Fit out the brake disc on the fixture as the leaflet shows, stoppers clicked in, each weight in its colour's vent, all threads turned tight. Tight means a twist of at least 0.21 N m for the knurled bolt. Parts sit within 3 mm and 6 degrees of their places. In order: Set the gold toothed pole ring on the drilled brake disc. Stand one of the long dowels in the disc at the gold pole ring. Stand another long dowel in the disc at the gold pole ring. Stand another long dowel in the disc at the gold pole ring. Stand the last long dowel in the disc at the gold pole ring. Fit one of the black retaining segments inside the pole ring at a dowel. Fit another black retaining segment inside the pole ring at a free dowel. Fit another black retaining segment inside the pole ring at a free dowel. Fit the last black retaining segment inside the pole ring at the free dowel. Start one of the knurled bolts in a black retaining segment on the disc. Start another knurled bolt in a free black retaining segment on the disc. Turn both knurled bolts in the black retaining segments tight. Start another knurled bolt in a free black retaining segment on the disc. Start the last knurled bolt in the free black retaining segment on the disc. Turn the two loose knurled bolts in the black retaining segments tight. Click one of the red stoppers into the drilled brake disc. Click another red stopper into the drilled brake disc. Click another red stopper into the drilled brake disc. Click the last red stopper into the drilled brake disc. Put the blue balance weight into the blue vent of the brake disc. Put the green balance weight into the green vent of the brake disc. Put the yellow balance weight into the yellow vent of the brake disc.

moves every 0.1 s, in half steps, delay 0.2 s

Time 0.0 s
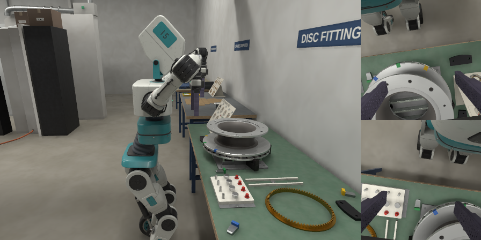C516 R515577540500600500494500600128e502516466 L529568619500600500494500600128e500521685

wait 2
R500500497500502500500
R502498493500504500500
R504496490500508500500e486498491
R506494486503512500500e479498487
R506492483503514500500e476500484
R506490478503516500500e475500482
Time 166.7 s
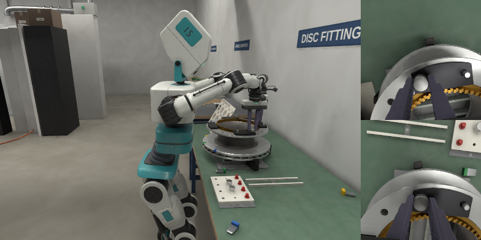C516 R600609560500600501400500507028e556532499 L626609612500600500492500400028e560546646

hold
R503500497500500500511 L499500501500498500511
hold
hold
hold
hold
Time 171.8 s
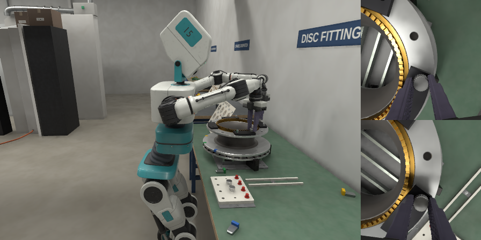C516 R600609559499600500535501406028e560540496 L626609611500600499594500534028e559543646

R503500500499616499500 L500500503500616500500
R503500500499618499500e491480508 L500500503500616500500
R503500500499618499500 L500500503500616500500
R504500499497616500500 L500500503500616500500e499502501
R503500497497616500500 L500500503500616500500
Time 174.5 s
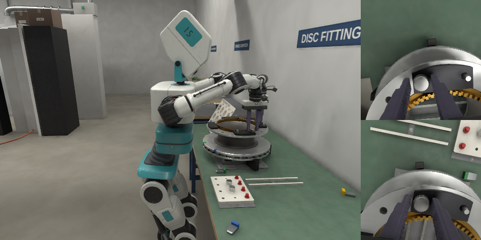C516 R600609559500600500402500480039e557534498 L626609612500600500520500402039e559546646

R501500501501386499500 L500502500500386500500e497492500
R500500500501386499500 L500500500500386500500
R500500500500384500500 L500498500500384500500
R500502500500384500500 L500500500500384500500e500492497
R500500500500386500500 L500502500500386500500
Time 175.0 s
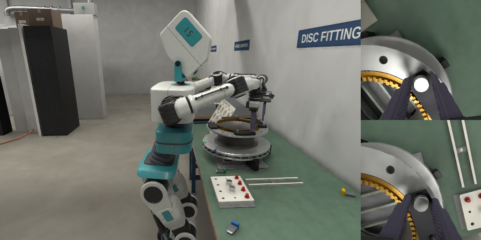C516 R600609559500600500474500403039e559538496 L626609612500600500597500474039e559544646

R501500499500386500500 L501500499500386500500
R500500500500386500500 L500500500499386501500e502492496
R500500500500386500500 L500500500499386501500
R500500500500384500500 L500498500500384500500
R500500500501384501500 L500500500500384500500e499488496
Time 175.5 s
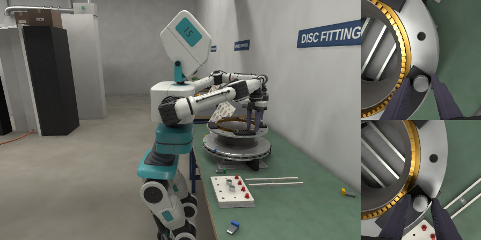C516 R600609559500600500575500434039e560541496 L626609612500600500566500575039e559542645

R500500500501386501500 L500500500500386500500
R500500500500386500500e500504497 L500498500500386500500
R499500501500386500500 L499500501499386501500
R499500501500386500500 L500500500500386500500e499490496
R500502500500384500500 L500502500500384500500
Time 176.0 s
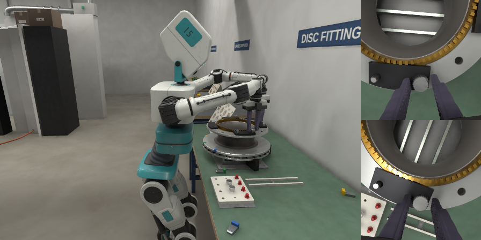C516 R600609559500600500588500548039e561544495 L626609612500600500452500588039e559540645

R501500499500384500500 L500500497500384500500e497490497
R500500500500386500500 L500500500500386500500
R500500500500386500500 L500498500500386500500e496486496
R500500500500386500500 L500500500500386500500
R500500500500386500500 L500500500500386500500e497486494
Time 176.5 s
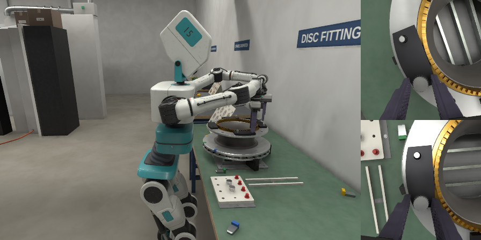C516 R600609559500600500507500600039e561546495 L626609612500600500400500507039e558537644

R500500500500394500475 L501500501500392500475
R500500500500434500500 L500500500500434500500
R500500500500478500500
L500500500499498499500
R500500500500500500500
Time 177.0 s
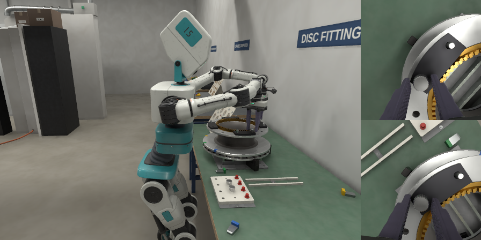C516 R600609559500600500423500564039e562548495 L626609612499600500436500423039e558534642

L500500500500500500500
hold
hold
R503500500500550500500 L500500500500550500500
R503500500500600500500 L500500500500598500500e501508504
R501500499500614500500 L500500500500612500500
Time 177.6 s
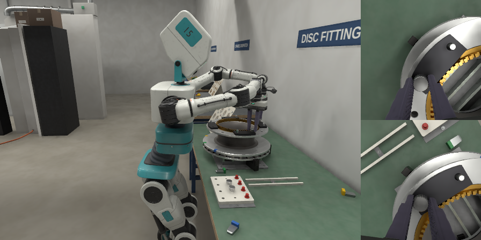C516 R600609559500600501433499574028e562548495 L626609612500600500426500433028e558535643

R501500499500616500500 L500500500500614500500
R501500499500616500500 L500500500500616500500e498508504
R501500499499616501500 L500500500500616500500
R501500499499616501500 L500500500500616500500
R503500500499616499500e496484504 L500500500500614500500e500506503
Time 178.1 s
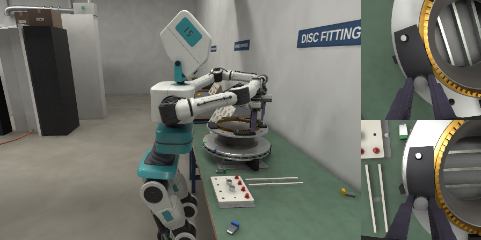C516 R600609559500600501535499594028e561546495 L626609612500600500407500536028e559538644

R501500499497616500500 L497500500499614499500
R501500499499616501500 L497498500499616499500
R501500499500616500500 L497498500500616500500e501510504
R501500499499618499500 L497498500500614500500
R501500499499618501500 L499498501500614500500e501504501
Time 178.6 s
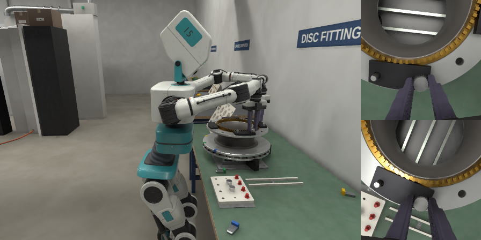C516 R600609559500600501598500521028e561544495 L626610612500600500480500598028e559541645

R503500500499616501500 L499498501500614500500
R503500500500616500500 L499500501500614500500
R503500500500616500500 L499498501500616500500e501504501
R501500499500616500500 L499498501500616500500
R501500499499616499500 L499498501500614500500
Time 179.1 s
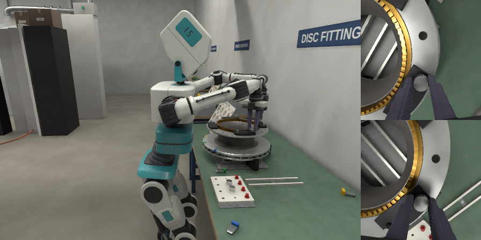C516 R600609559499600501562501422028e560541495 L626610612500600500579500561028e559543645

R503500500499616499500 L499498501500614500500e499502501
R503500500500616500500 L500498503500614500500
R501500499499616501500e491480511 L500498503500614500500
R501500499499618501500 L500498503501616499500
R501500499497618500500 L500498503501616499500e500506503
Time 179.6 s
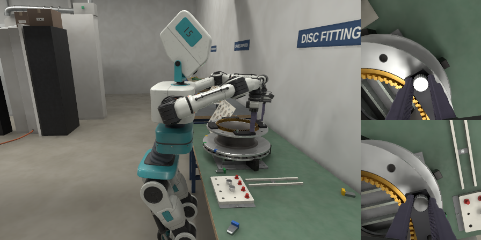C516 R600609559500600501458501409028e559538496 L626610612500600500590500457028e559544646

R501500499497616500500 L500498503500616500500
R500500503500616500500 L499498501500618500500e499500501
R500500503500610500500 L499500501500608500500
R501500501500572500500 L499500501500568500500
L501500501500526500500
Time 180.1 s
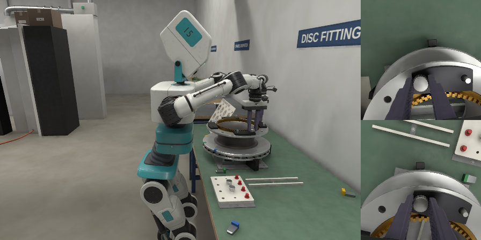C516 R600609559500600500400500505029e556532499 L626609612500600500494500400029e559546646

hold
R503500500500502500500
hold
hold
L500500500500514500500
L500500500500526500500
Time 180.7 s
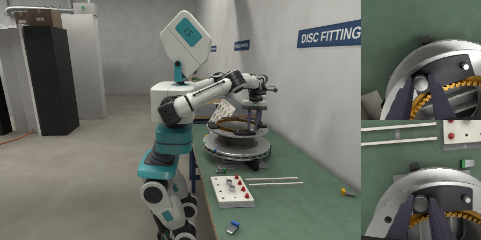C516 R600609559500600500401500517028e556532499 L626609612500600500483500401028e560547646

L500500500500520500500
hold
hold
R503500500500500500511 L500500500500502500511
hold
hold
